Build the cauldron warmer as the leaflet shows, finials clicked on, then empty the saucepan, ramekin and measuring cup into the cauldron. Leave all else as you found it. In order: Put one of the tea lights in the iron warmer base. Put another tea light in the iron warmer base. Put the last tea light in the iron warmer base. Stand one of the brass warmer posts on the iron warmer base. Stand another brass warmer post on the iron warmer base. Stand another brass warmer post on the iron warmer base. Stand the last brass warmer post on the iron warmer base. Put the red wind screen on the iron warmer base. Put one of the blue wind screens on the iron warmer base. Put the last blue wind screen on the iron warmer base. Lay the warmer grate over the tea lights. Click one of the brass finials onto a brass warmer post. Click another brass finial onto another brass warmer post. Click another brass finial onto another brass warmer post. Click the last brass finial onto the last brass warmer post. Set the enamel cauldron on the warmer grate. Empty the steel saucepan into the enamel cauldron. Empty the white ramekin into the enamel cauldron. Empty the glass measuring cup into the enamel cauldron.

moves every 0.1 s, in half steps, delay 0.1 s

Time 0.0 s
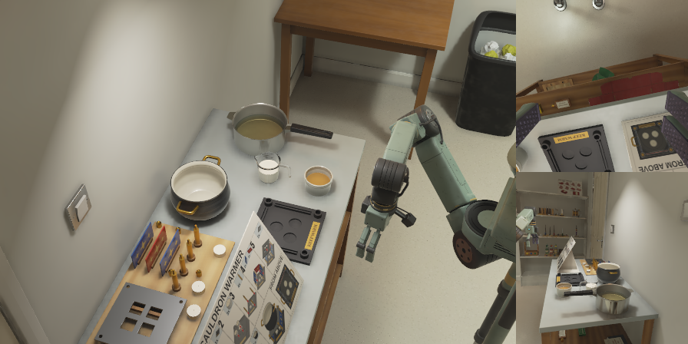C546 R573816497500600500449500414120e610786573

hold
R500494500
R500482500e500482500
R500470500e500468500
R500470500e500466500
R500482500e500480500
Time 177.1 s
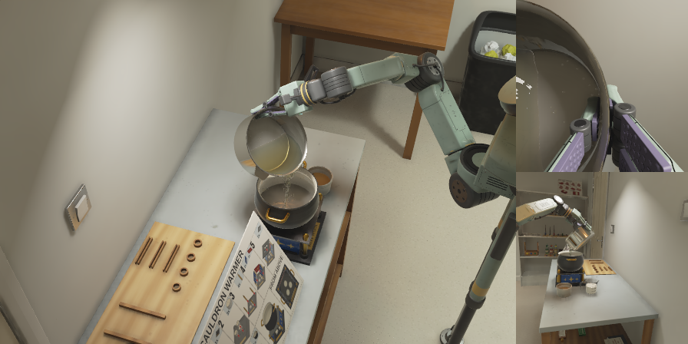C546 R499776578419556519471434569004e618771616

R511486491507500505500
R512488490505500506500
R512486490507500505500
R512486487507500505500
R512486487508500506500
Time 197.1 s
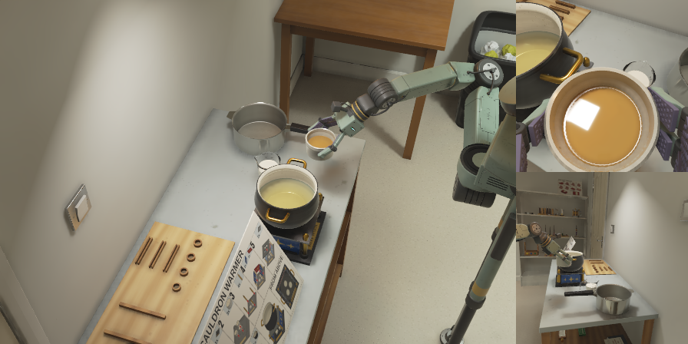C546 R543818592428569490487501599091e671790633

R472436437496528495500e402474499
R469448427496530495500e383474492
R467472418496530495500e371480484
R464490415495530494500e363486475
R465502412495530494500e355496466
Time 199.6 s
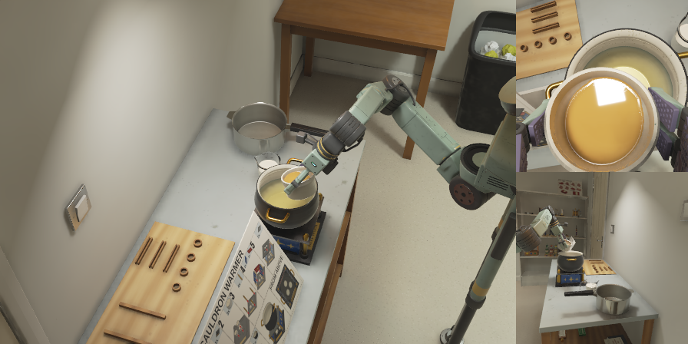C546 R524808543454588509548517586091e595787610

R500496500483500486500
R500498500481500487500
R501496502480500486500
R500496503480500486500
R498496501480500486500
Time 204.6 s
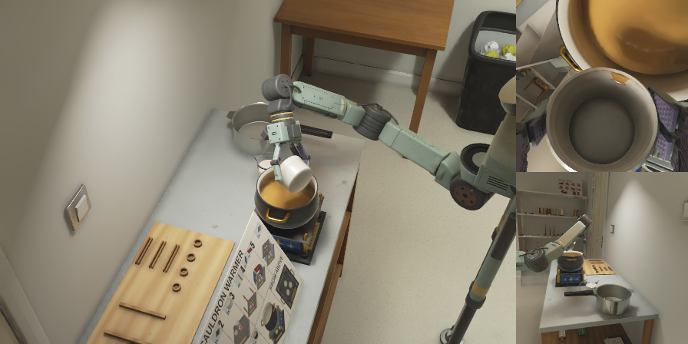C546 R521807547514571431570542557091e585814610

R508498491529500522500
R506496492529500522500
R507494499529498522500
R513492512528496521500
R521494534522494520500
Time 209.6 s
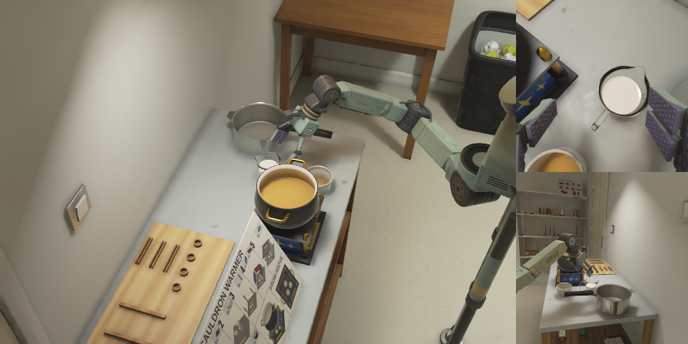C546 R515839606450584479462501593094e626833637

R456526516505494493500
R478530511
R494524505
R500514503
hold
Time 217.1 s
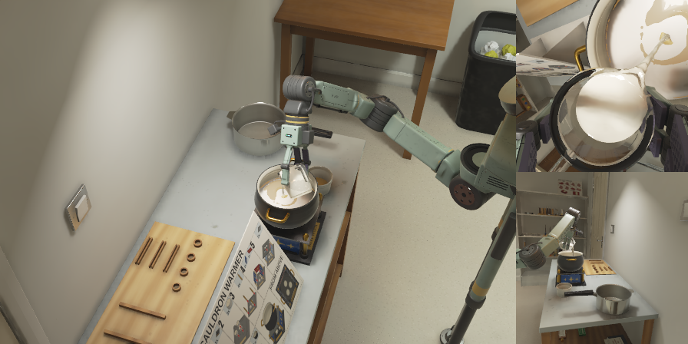C546 R521806543494581441552553567078e590808614

R498504504477500488500
R498504507477500488500
R498504507477500488500
R498502507476500487500
R495504507474500488500
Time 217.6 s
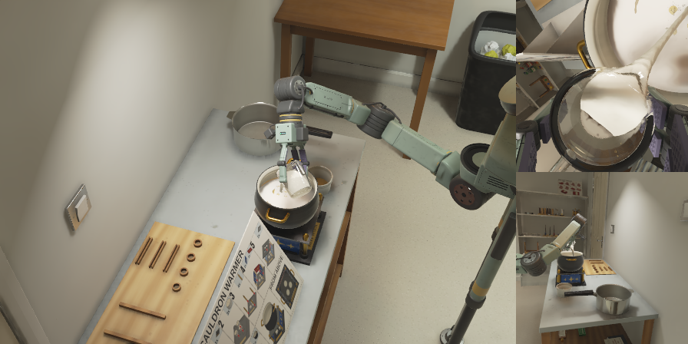C546 R521807545502567426558560555078e590817614

R496504508473500486500
R495502510473500486500
R495500510471500485500
R495496510470500486500
R495494512469500485500
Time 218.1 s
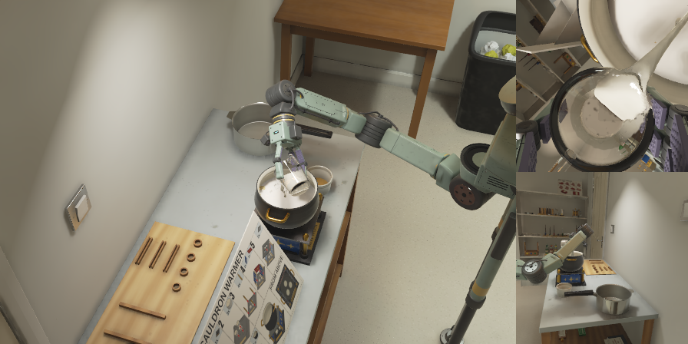C546 R519808547510545411566564540078e589827614

R495488512469500485500
R495484512467500483500
R493480514467500483500
R493478514467500483500
R493480511470500486500
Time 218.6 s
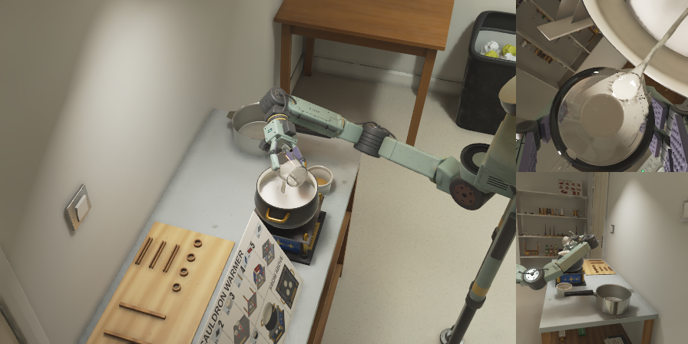C546 R518804551514516402576562521078e589836612

R495486510475500489500
R498492507484500493500
hold
hold
R500498500
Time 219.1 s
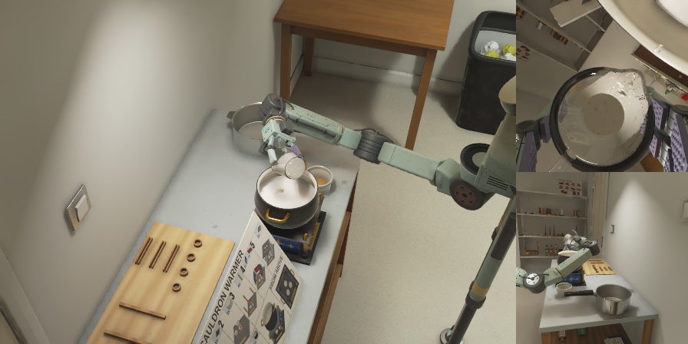C546 R517801552515500401580559512078e589842611

hold
R499500498503500500500
R500502497505500503500
R503504495512500505500
R506508492519500510500
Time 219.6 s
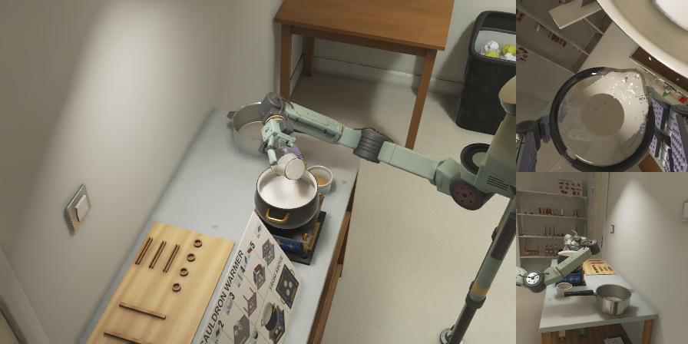C546 R517802552515503401579560514078e588841611

R508510488527500514500
R507514486531500515500
R507512486534500516500
R507512486534500516500
R508508488533500517500
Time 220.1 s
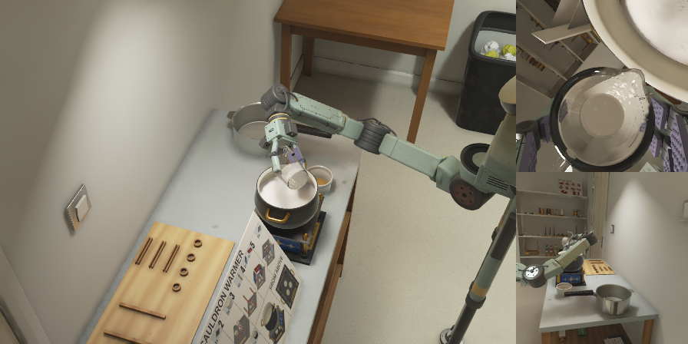C546 R519805549513531406571564530078e588833613

R508504488534500518500
R507500489534500518500
R507496489534500516500
R505494490534500516500
R505492490533500517500
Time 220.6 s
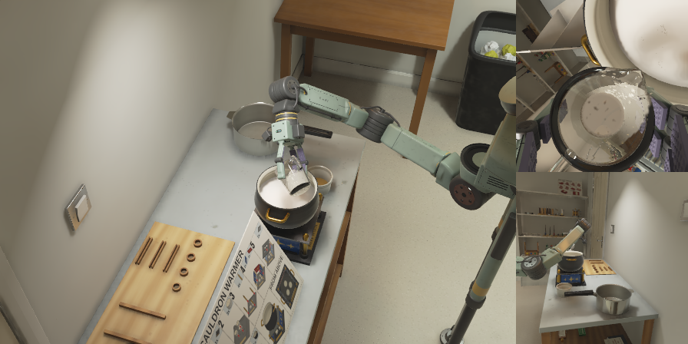C546 R520806546505560420561562550078e589821615

R503490503530498517500
R497490524527494516500
R488490554524488516500
R481490582524482516500
R476488602526480518500
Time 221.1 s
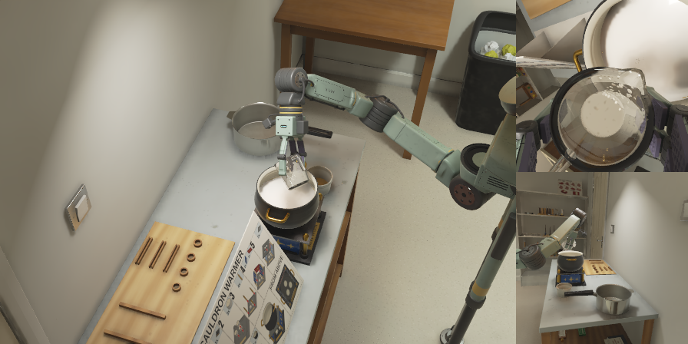C546 R519804552499578438548555568078e590809614

R476488607526478518500
R476492607525478521500
R477498603525478520500
R479510596525478521500
R480526588524478522500
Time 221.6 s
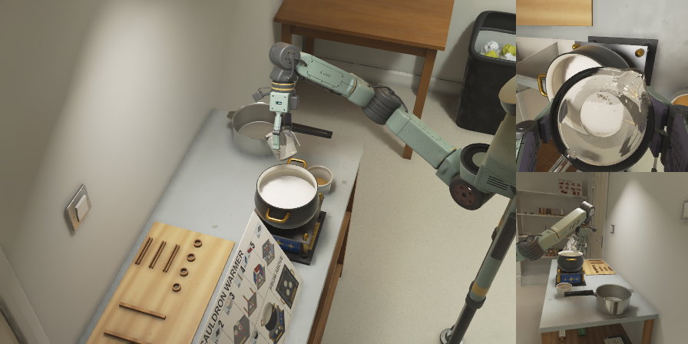C546 R512802580494590456523544587078e591798611

R481548576522478523500
R485566565519478523500
R487582559519478526500
R489592549519478526500
R491596545516478525500
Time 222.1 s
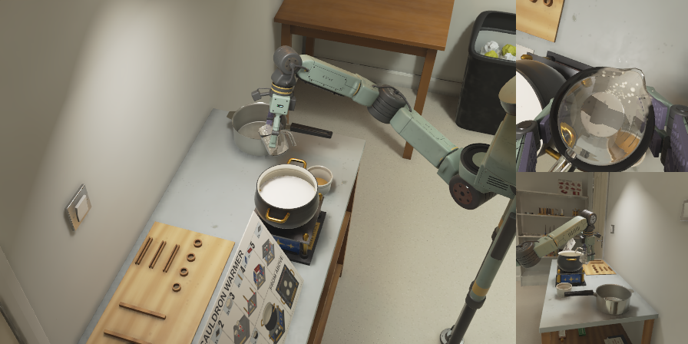C546 R508819598481594472496528596078e597804619

R489598543516478525500
R490598540516478525500
R493600535516478525500
R495596525514480525500
R496588517511482525500
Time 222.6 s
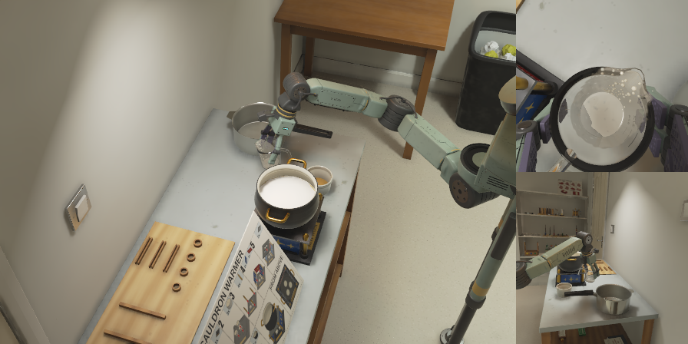C546 R505845608464591481472509596078e609822630

R498572507508486519500
R500550503505490512500
R500532500502494506500
R500524500
R500514500
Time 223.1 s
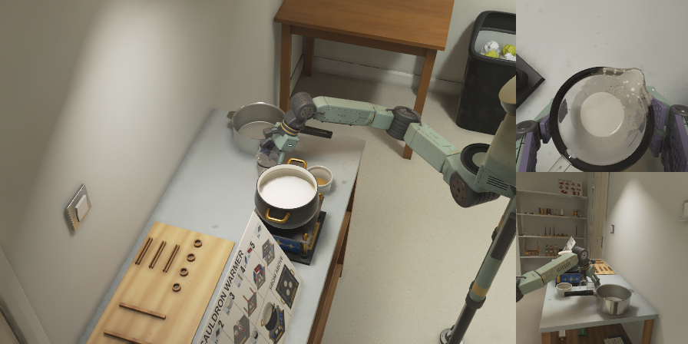C546 R505860609454587481462500592078e617836633

hold
hold
R503502500500500500514
hold
R500500500
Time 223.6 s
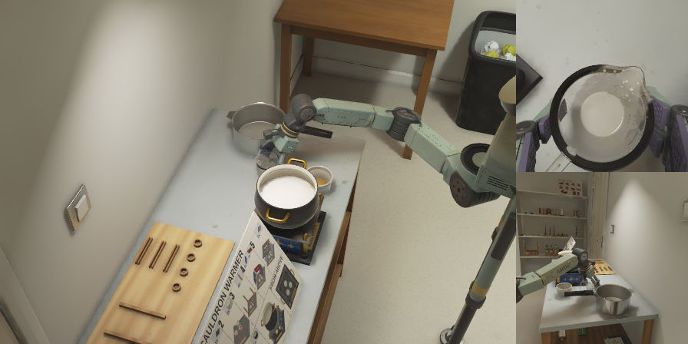C546 R505862609454587481462500592082e618837633

hold
R500496500
R500490500
R500476500
R500454500
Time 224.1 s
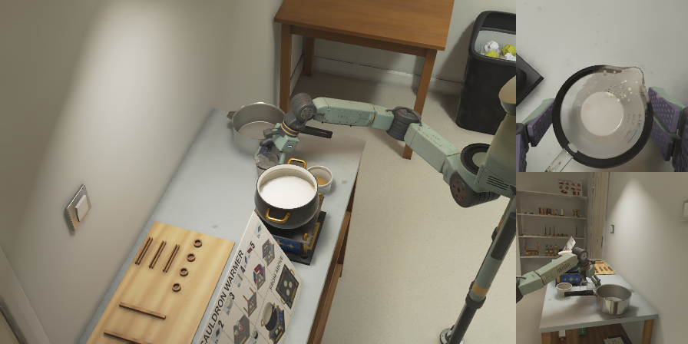C546 R505860609454587481462500592092e618837633

R501434504500500500528
R504422515
R508414528
R511412538
R512416539
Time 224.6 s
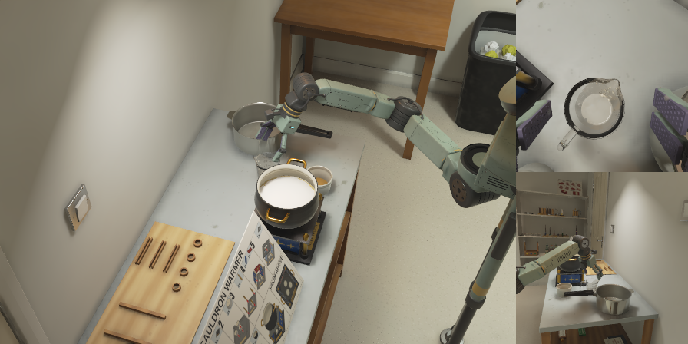C546 R506841613454587481462500593107e616827633

R511426535
R509440529
R506460519
R503476510
R501490504
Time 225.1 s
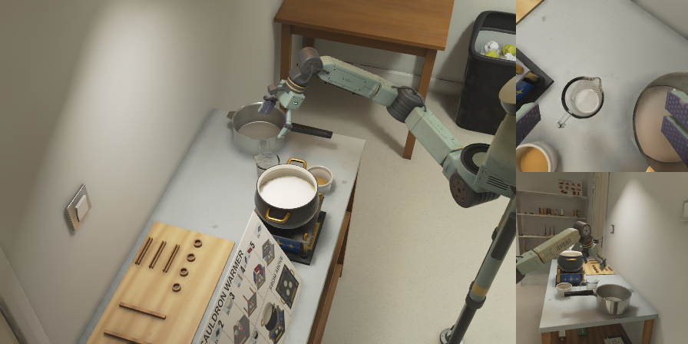C546 R508825621454587481462500592120e616816633

hold
hold
hold
hold
hold
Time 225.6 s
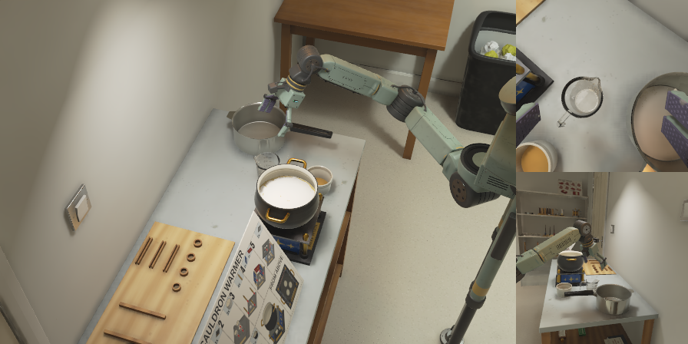C546 R508825621454587481462500592120e616815633

hold
hold
hold
hold
hold
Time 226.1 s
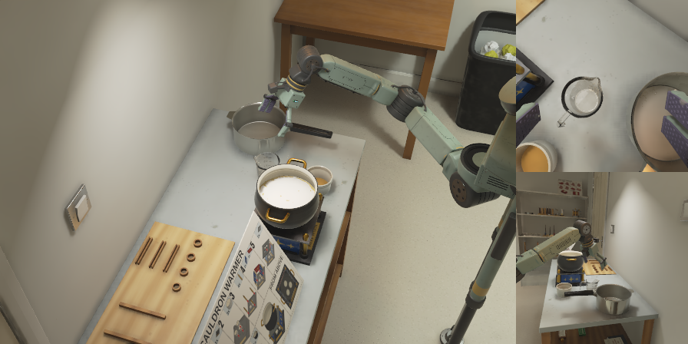C546 R508825621454587481462500592120e616815633

hold
hold
hold
hold
hold
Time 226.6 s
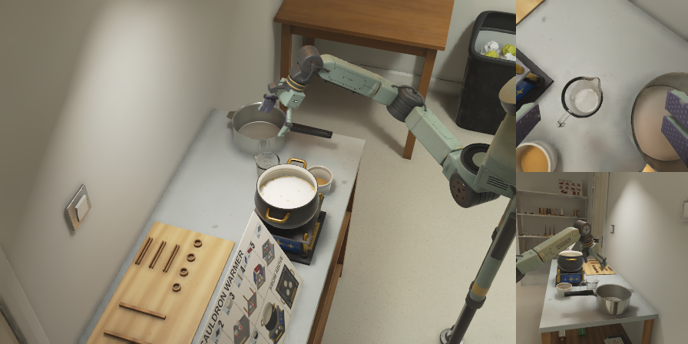C546 R508825621454587481462500592120e616815633

done
